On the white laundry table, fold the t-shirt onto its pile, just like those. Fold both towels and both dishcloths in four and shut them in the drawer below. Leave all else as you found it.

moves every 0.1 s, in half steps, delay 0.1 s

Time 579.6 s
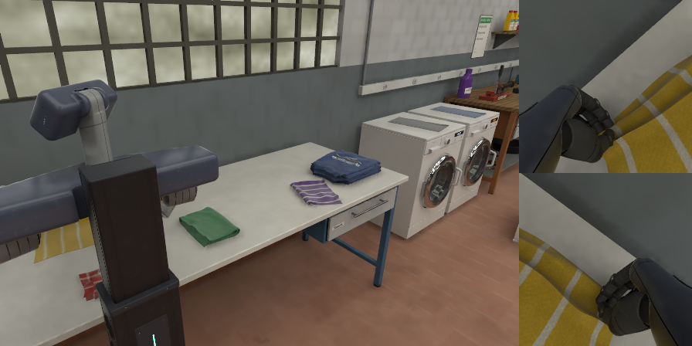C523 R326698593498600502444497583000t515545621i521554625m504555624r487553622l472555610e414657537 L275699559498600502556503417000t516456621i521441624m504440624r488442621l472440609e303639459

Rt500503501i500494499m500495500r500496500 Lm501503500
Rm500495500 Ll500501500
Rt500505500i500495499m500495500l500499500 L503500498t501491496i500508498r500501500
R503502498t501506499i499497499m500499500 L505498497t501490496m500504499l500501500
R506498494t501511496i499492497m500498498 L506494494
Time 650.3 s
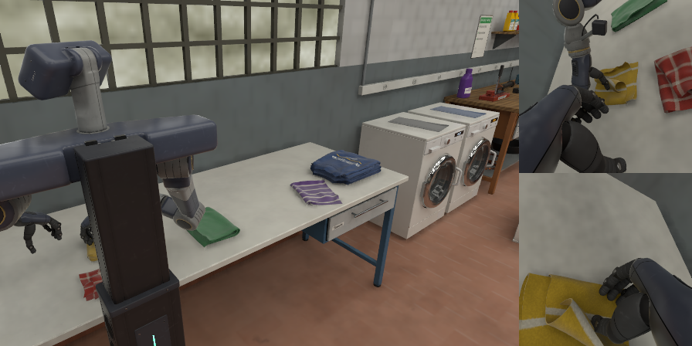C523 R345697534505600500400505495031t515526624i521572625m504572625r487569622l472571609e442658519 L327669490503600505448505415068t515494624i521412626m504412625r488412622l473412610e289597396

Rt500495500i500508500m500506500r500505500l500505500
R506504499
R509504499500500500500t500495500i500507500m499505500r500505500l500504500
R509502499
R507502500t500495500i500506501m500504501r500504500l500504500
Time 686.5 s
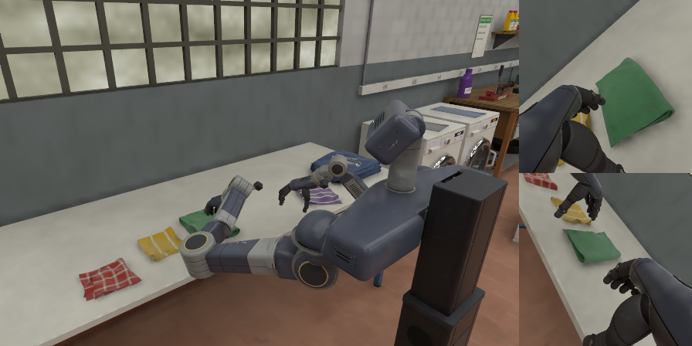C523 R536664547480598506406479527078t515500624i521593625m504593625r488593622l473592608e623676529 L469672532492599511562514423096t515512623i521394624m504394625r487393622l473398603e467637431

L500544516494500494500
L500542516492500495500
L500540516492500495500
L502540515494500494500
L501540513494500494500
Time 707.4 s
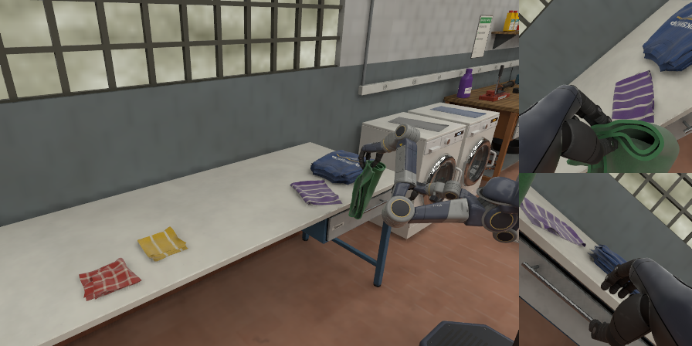C523 R672697629456579543439439550045t515520624i521580625m504582625r488583622l473582611e777714583 L616639588486597518561523424005t514467625i521447626m504447625r487452621l473451609e620648504

R460532489515522521500t500502500i500497500m499500500r500497500l499498498 L471508445501500502500
R465528489514520519500t500510499i500494500m500498500 L472508447
R479514492510512513500t500501500i500499500l499501498 L483502468
Rt500497500m500497500l500501499 L497498490
L504498500
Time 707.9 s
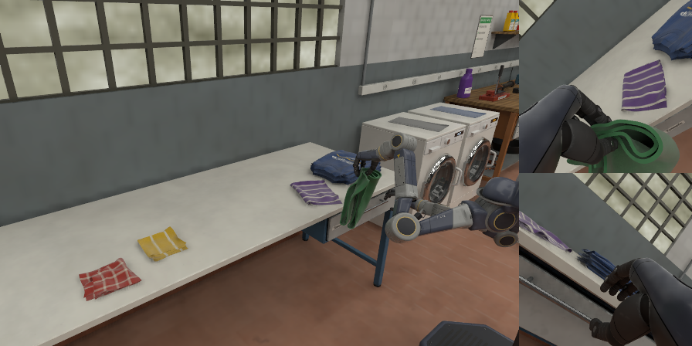C523 R662704627452565560459424550042t515522624i521577625m504580625r488578622l473581609e773715579 L608642575485597519560524424005t514467625i521447626m504447625r487452621l473451609e621655493

hold
Rl500499500 L502498499500498500500
L502498499e500496496
hold
hold
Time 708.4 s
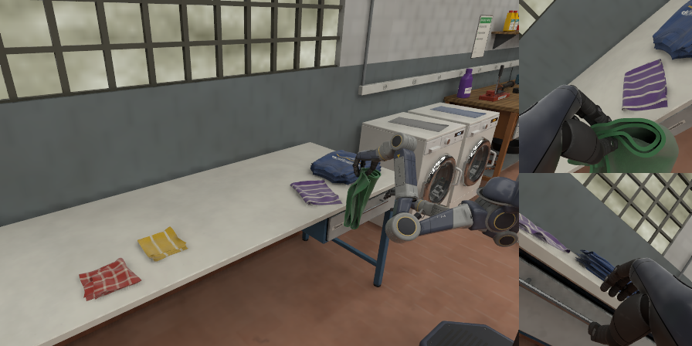C523 R662704627452564560460423550046t515516624i521578625m504578625r488578622l473580609e773715579 L608642575485597519561524425005t514467625i521447626m504447625r487452621l473451609e621654492

R494512509502500503500t500501500i500499500m500498500r500499500l500499500
R483524518506500506500t500504500i500498500m500499500r500497500l500497500
R479526522509500506500t500502500i500497500m500498500
R479524522509500506500t500506500i500497500r500497500l500497500
R479524520506500506500t500501500m500497500
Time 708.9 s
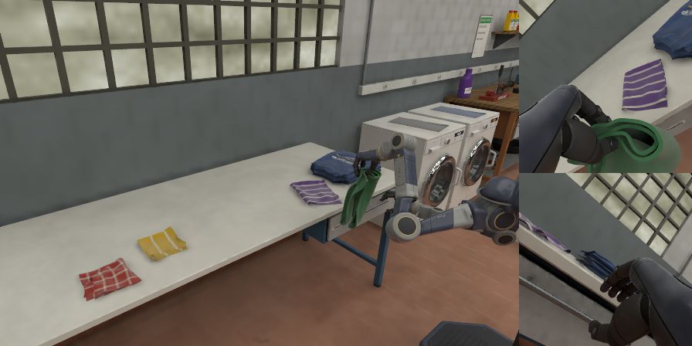C523 R658708631450561562462420547042t515519624i521576625m504577625r488576622l473578609e772714581 L608642575485597519561524424005t514467625i521447626m504447625r487452621l473451609e621654492

R479526520506500506500t500505500i500497500m500499500r500498500l500498500
R480526521507500508500t499500500i500498500m500498500
R481524519506498506500t500503500i500498500m500499500
R484518517504500502500t500508499i500496500m500497500l500499500
R490512515t500501500i500499500m500500501
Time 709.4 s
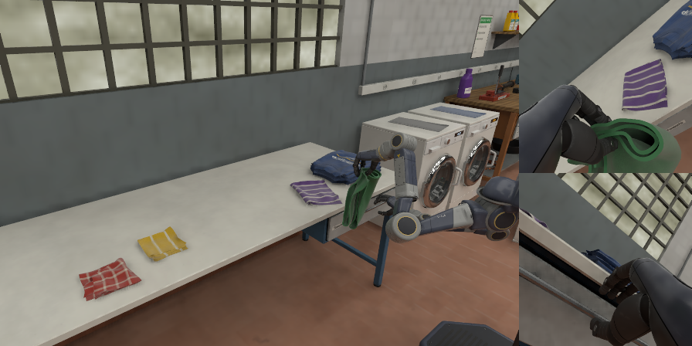C523 R652715637447554566466416542036t515522624i521572625m504574625r488573622l473575609e767712586 L608642575485597519561524424005t514467625i521447626m504447625r487452621l473451609e621654492

R492510514t500497500i500501500m500499500
R492508514m500499500r500499500
R491508512i500501500
R491508512m499500500l500499500
R493510511i500499500m500499500
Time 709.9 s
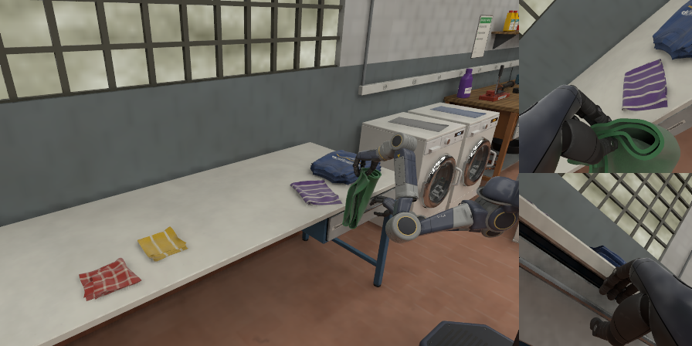C523 R649719641447553566467415542035t515522624i521572625m504572625r488573622l473575609e763710589 L608642575485597519561524424005t514467625i521447626m504447625r487452621l473451609e621654492

R494510513i500500501m501500500r500499500
R492508514t500504500i500498500m500499500
R493508511t500499500i500499500
R497504507t500500501
Rt500499500
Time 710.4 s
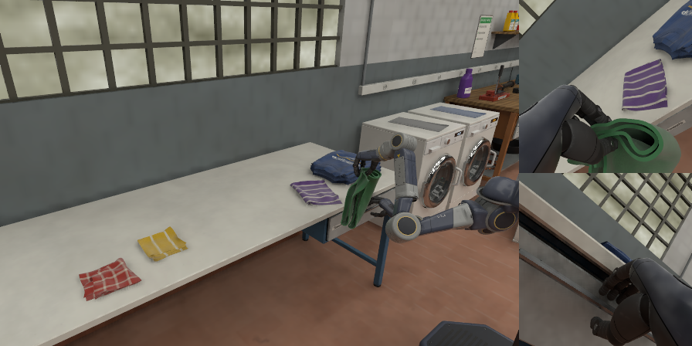C523 R646722644447553566467415542032t515524624i521571625m504571625r488572622l473574609e760708592 L608642575485597519561524424005t514467625i521447626m504447625r487452621l473451609e621654492

hold
R502498499
Ri500499500r500499500l500499500
Rt500504500i500495500m500495500r500495500l500495500
Rl500495500
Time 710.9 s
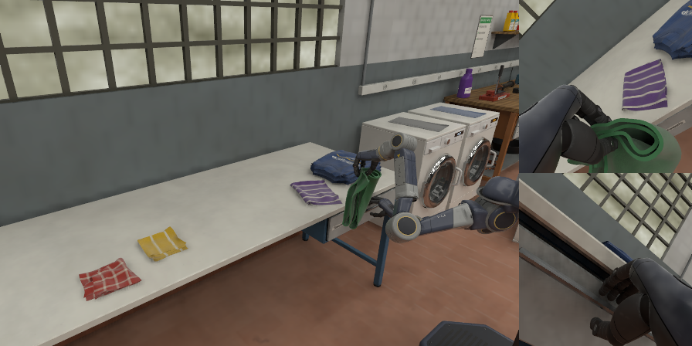C523 R646722644447553566467415542032t515523624i521570626m504571625r488571622l473573609e760708592 L608642575485597519561524424005t514467625i521447626m504447625r487452621l473451609e621654492

Rl500496500
Rt500502500i500498500m500499500
Rt501508498i500495498m500498499
Rt500502500i500498500m500499500r500497500l500497500
Rt500509498i500495499m500497499r500494500l500494500
Rt499500501i500498501m500496501l500495500
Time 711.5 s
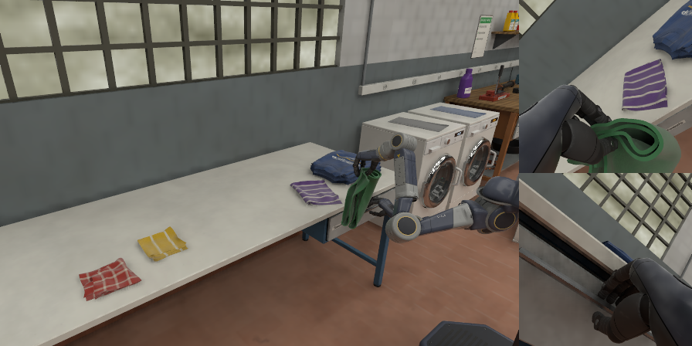C523 R646722644447553566467415542018t516531623i521563624m504565625r488566622l472568609e760708592 L608642575485597519561524424005t514467625i521447626m504447625r487452621l473451609e621654492

Rt499501501i500498500l500497500
Rt500500502m500497501
Rt501507498i500495499m500498499
Rt502519494i500489497m501495498r500497500l500498500
Rt500504500i500497501m500495500r500495500l500495500
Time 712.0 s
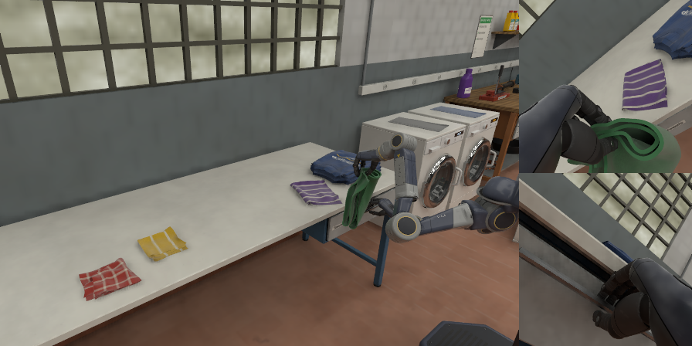C523 R646722644447553566467415542010t515534624i521559625m504560625r488561622l472563609e760708592 L608642575485597519561524424005t514467625i521447626m504447625r487452621l473451609e621654492

Rt499495502i500503501r500494500
Rt500501499i500499499m500501500r500498499l500495500
Rt502516493i499492496m500498497r500496498
Rt503529486i499485494m501495496r500494498
Rt503529486i499485494m501493497r501494498
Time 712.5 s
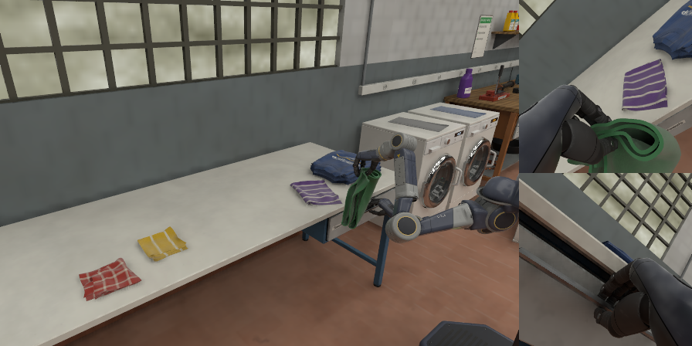C523 R646722645447553566467415542003t516538623i521556624m504557624r488558622l472556609e760708592 L608642575485597519561524424005t514467625i521447626m504447625r487452621l473451609e621654492

R503496498t503527487r501494497l501498499
Ri499485494r501493497l501497499
Rm500494498
Rt503527487r501494498
Ri499485493
Rt503528486i499484493
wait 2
R508494493
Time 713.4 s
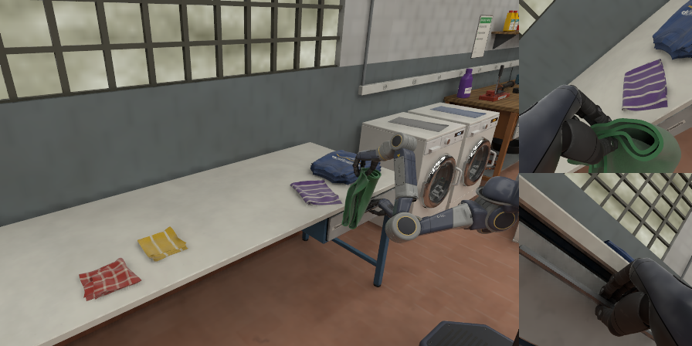C523 R645722645448553566466415541000t516541622i521554624m505554624r488556622l472556609e760708592 L608642575485597519561524424005t514467625i521447626m504447625r487452621l473451609e621654492

R510494489
R511494487r500493497
R514494484
R515494482
R515494482499500503500
